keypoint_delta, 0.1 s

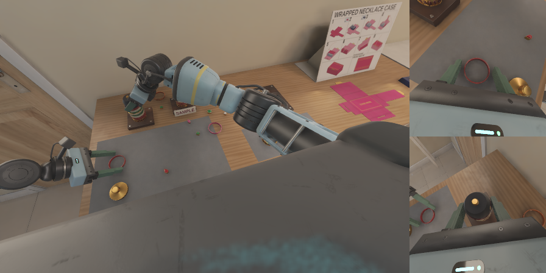R -287 386 395, -71 70 5, 6 -1 100, 57. L -328 472 184, 57 71 42, 59 -1 -80, 70. Base. Camera 1329, 0 85 53, 100 0 0

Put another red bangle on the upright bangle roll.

R500501500499500479501500521 L500500500489500516512500485 B500500500
